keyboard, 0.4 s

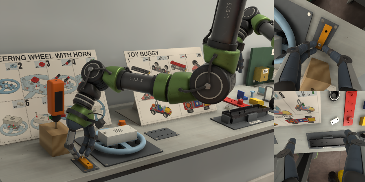R 406 331 1513, -9 99 12, 81 0 59, 126, tips 0 -75 146, 12 74 147, -12 74 147. L -135 499 999, 3 100 4, -60 5 -80, 14, tips 0 16 146, 12 -15 146, -12 -14 147. Base. Camera 524, 2 28 96, 100 -7 0

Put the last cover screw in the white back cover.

L> a1 s3 q18 x1
